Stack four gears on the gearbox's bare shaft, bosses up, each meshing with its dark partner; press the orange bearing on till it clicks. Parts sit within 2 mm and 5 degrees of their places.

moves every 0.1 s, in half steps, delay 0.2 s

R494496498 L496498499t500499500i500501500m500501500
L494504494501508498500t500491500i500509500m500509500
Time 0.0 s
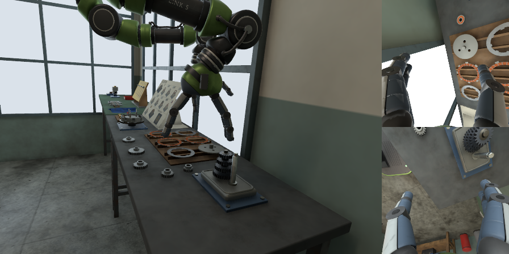C514 R509532372500600500600500507126t500425646i512574647m488574647e446447357 L525524463548588503412548494126t500575645i512426647m488426647e427461456

L490512486502520494500t500488500i500512500m500512500
L481524473503538490500t500489500i500511500m500511500
L470534462503556489500t500489500i500511500m500511500
L458540454506570487500t500489500i500511500m500511500
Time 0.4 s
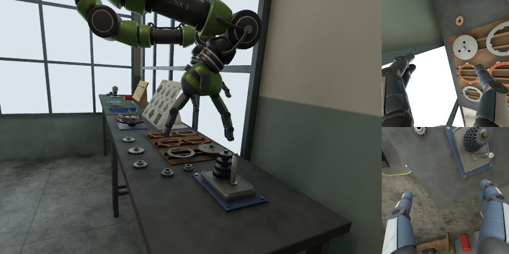C514 R509532372500600500600500507126t500425646i512574647m488574647e446447357 L524525461550587500413550502110t500564646i512437647m488437647e425463455

L448546451508578486500t500489500i500511500m500511500
L437546452510582486500t500489500i500511500m500511500
L430546454512584489500t500489500i500511500m500511500
L424544456513584491500t500489500i500511500m500511500
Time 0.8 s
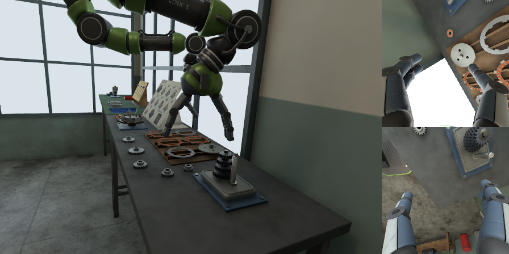C514 R509532372500600500600500507126t500425646i512574647m488574647e446447357 L518532453552583483424555536085t500552646i512449647m488449647e415471453

L418542460517584493500t500489500i500512500m500512500
L412542467518584495500t500489500i500512500m500512500
L406540471520584496500t500488500i500512500m500512500
L402538479521584498500t500495500i500503500m500503500
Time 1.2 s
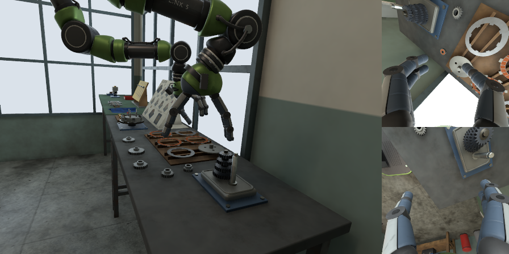C514 R508532372500600500600500507126t500425646i512574647m488574647e446446357 L508538447546583469447554565062t500540646i512461647m488461647e406476452

L400536486523584499500t500489497i500509498m500509498
L397532494525582501500t500496500i500505500m500505500
L396530500527582502500t500489497i500509498m500509498
L396528506530580503500t500477492i500518495m500518495
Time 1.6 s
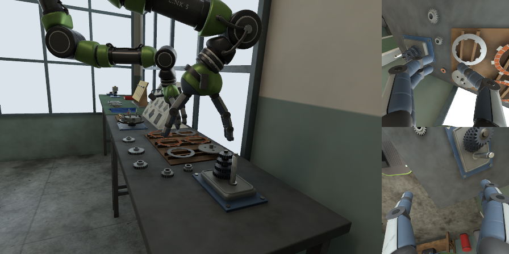C514 R508532372500600500600500507126t500425646i512574647m488574647e446446357 L491545443528588461487544589039t500528645i512472646m488472646e390482451

L395524514532580504500t500495499i500504499m500504499
L396520520534580506500t500507503i500496502m500496502
L398516527535578509500t500514505
L403512531535574509500
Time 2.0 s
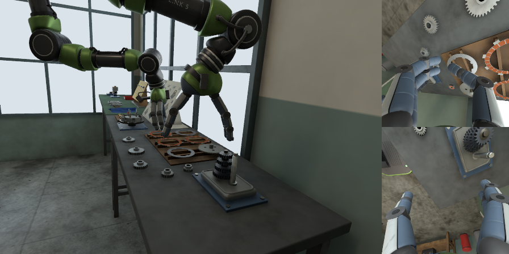C514 R508532372500600500600500507126t500425646i512574647m488574647e446446357 L477549444513593466521531593017t500516641i512482644m488482644e381484451

L412506536535570509500
L425502534531560507500i500499500m500499500
L441498530525548506500
L460498521518532503500
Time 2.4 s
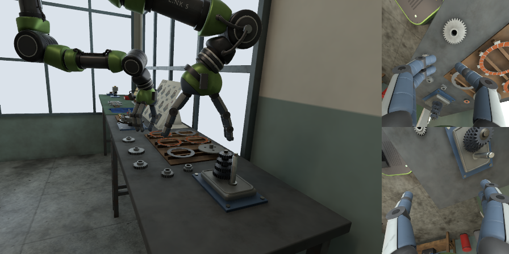C514 R508532372500600500600500507126t500425646i512574647m488574647e446446357 L462551449498598482555516582036t500527645i512474647m488474647e368486451

L476498511510518503500
hold
L496500501502504501500
hold
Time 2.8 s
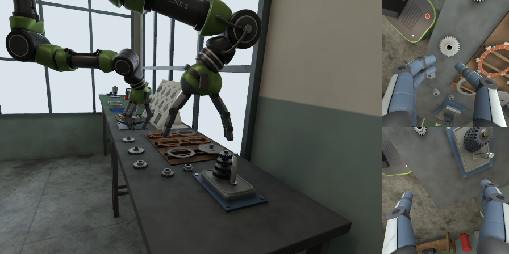C514 R508532372500600500600500507126t500425646i512574647m488574647e446446357 L455551453493599492569510572037t500527645i512473647m488473647e361486452

hold
L498498499
B503498500
B510492500
B521485500
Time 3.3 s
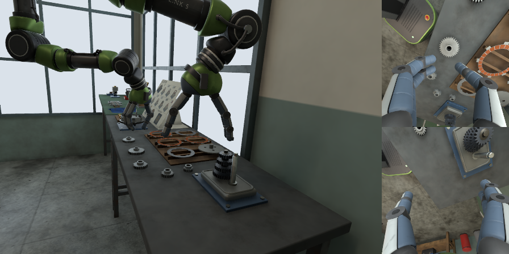C514 R508532372500600500600500507126t500425646i512574647m488574647e447446357 L455551453493599493569510571037t500527645i512473647m488473647e361486452

B531477499
B540471499
B546466499
B549464499
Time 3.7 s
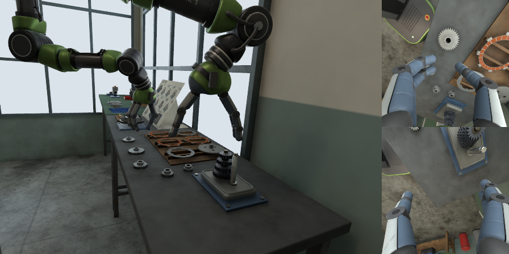C514 R515531368500600499600500507126t500425646i512574647m488574647e455445352 L462551449494599492569510571037t500527645i512473647m488473647e369486447

B550463499
B549464499
B545467500
B539471500
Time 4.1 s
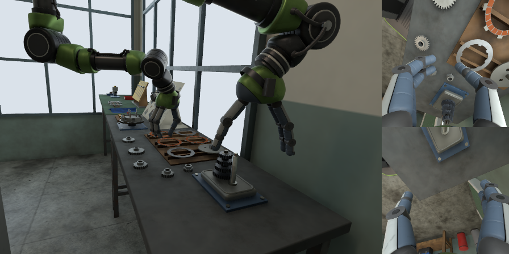C514 R541533351499600500600501506126t500425646i512574647m488574647e481446334 L488551432493599493570510571037t500527645i512473647m488473647e396486430

B532477499
B523483499
B513491500
hold
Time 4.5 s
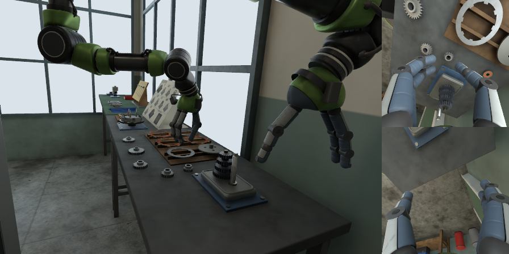C514 R558533340499600500600501506126t500425646i512574647m488574647e495447325 L504551421493599493570510571037t500527645i512473647m488473647e410486420

hold
hold
hold
hold
